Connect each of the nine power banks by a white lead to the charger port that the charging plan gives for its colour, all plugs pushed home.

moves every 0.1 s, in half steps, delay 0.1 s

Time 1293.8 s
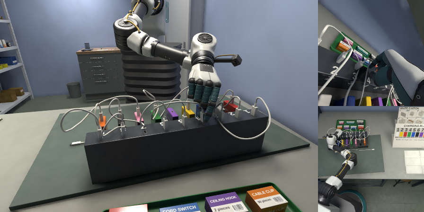C523 R525553361481593469498468405000t506548619i516569626m507545562r490543556l478542551e469508447

R504516503505514505500
R503516505506510503500
hold
R499518506t514526485
hold
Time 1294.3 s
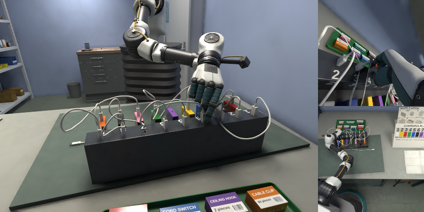C523 R525553361476593472491469405000t505549618i516569626m507545563r490543556l478542551e476513449

hold
R499520506
R499522506
R499524506
R499526506
hold
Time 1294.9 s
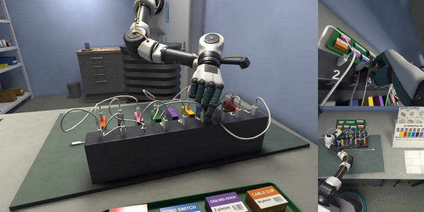C523 R526553361476593471491469406000t504549618i516569626m507545563r490543556l478542551e476514449

R497526506
R497526506
hold
hold
R499528506506502499500
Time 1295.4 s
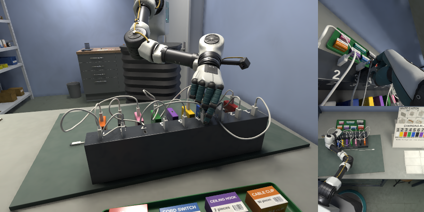C523 R526553361476593471491468406000t504550617i516569626m507545563r490543556l478542551e476514449

R499530506506506499500
R499532508506508499500
R499532508506508499500
R497534507t516521488
R497532507
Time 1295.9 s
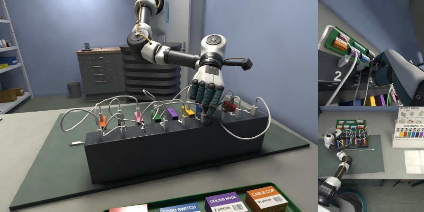C523 R526554361475593473487469406000t503553616i516570626m507546562r490543556l478542551e480516450

R497532507
R497532507506502499500
hold
hold
R500510502504500501500
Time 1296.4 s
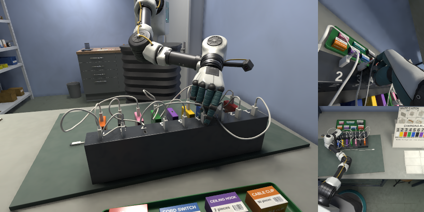C523 R526554361474593472486468406000t503554615i516570626m507546562r490543556l478542551e481517451

R495518505506500499500
hold
R495516507
hold
hold
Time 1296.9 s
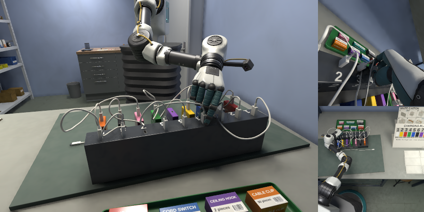C523 R526554361474593473486469406000t503553615i517570626m507546562r490543556l478542551e480516450

Rt516517492i507455478l500500499
Rt515511496i505461484r499501499
Rt514504500i503468489
Rt513500503i502474493
Rt513497504i501477494
Rt511497503i498480494
Rt510498502i500482495
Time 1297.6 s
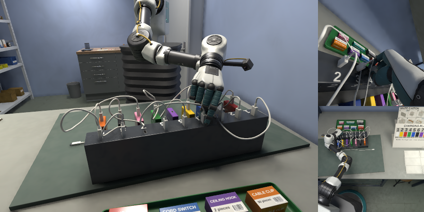C523 R526554360475593473486469406000t506547619i517569627m507545562r489543555l478542550e480516450

Rt510498502i500483496
Rt509497502i500484496
R499516508i500485496
R499512508t509496503
R497508507i500486497m499500501l501500501
R497506506r500500501
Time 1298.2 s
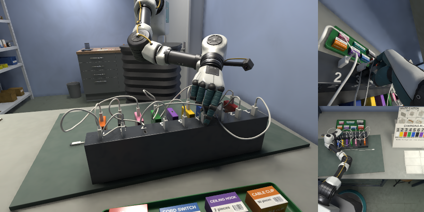C523 R526554360475593473487469406000t506546620i516569626m507545562r489543555l478542550e479515450

R497504506m500500502
hold
Rm500500502r500499500
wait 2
R497502506
R497500504t509497502i501486497r500500501l500500501
R497498504t509493502i501489497m500500504r500500502l501499502
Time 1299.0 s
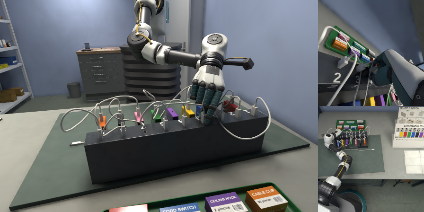C523 R526554360475593474486470406000t506544621i516568627m507544562r490542557l478542551e479515450

R499496504t508487503i500496498m500499507r500498506l501499503
R499496504t507483504i499500499m500500511r500499504l500499504
R499494504t508482504i499501499r500498507l500499503
R499496504t508480504m499502508
Rt508480503i499499499r500499503l500500502
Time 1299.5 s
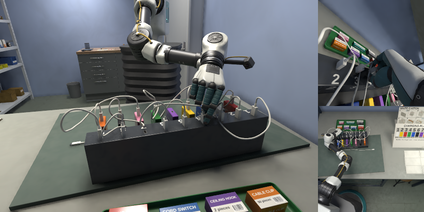C523 R526552360474593474486470406005t511536622i515570626m507543573r490540564l478540556e480514449

R499502504t507481502m499501504r500500501l500500502
R501504504t507481503i499498500m500501502r500500501
Rt507481503i500497500
Rt507482503l501500501
Rt507482502i500497499
